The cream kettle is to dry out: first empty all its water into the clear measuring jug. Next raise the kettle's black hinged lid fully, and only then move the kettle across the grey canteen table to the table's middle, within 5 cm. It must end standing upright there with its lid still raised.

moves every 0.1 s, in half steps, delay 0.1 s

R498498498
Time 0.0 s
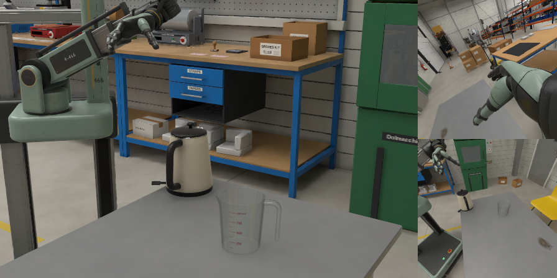C518 R450548604515556418403494477096t515488623i521606624m504606625r487607622e447536660

R498504498
R498516498e500518502
R498534498e500536500
R498552498e500554498
R498568498e498568498
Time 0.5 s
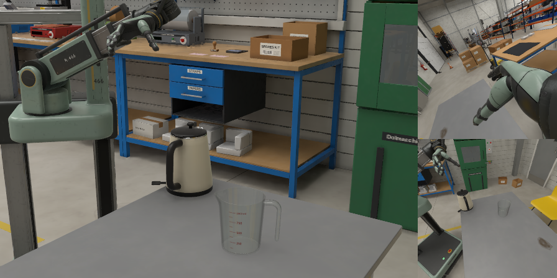C518 R450550604515556418403494477096t515488623i521606624m504606625r487607622e447538660

R499570496e500570500
R499572496e500570500
R499560496e500560500
R498558498e500560498
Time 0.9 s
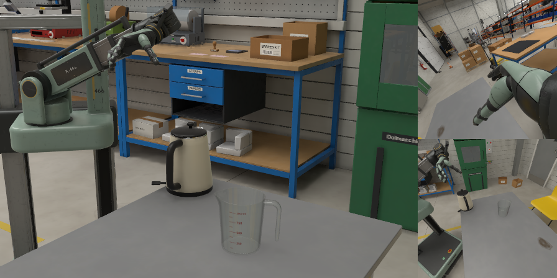C518 R450560604515556418403494477096t515488623i521606624m504606625r487607622e447548660

R498558498e500560500
R498556498e500558500
R498544498e500548500
R498528498
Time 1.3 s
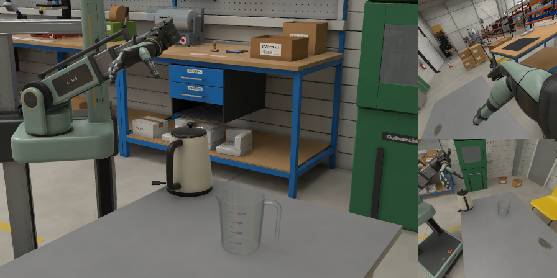C518 R450570604515556418403494477096t515488623i521606624m504606625r487607622e447557660

R498512498
hold
hold
hold
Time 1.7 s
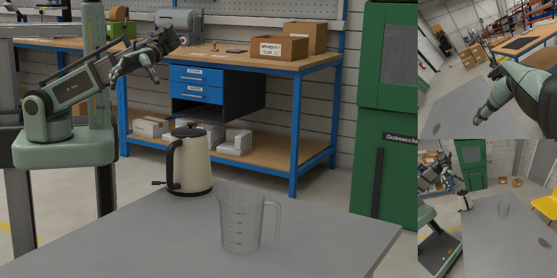C518 R450573604515556418403494477096t515488623i521606624m504606625r487607622e447560660

Rt507504501i500503499m500501500
Rt537527501i501509496m500509499r500504499
Rt558557487i503525486m500522495r499513495
Rt549581466i505530479m500538483r497528485
Rt509586453i504527478m500535479r496530480
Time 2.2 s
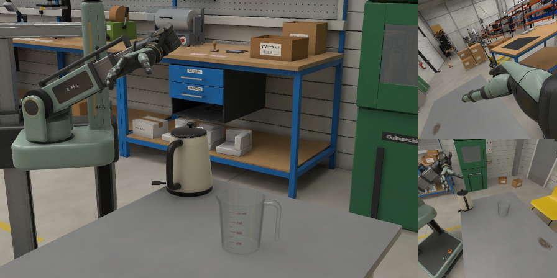C518 R450573604515556418403494477081t566527618i523622616m504623622r487616618e447561660

Rt485560464r496521484
Rt480531481i501506494
Rt490510493i501501499
Rt496502499i499482510m501489509r500495504
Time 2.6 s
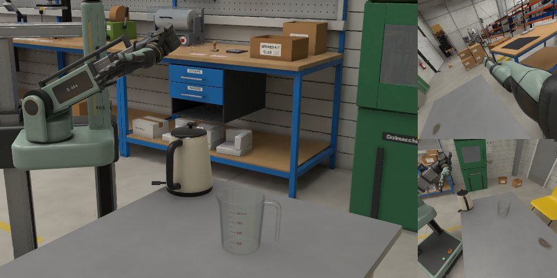C518 R450573604515556418403494477029t561601576i526639602m504652603r482643600e447561660

Rt502497502i498458511m501464516r502477513
Rt505494505i497449501m501445510r503453512
Rt506495503i498463492m500449497r503451503
Rm500470493r502464494
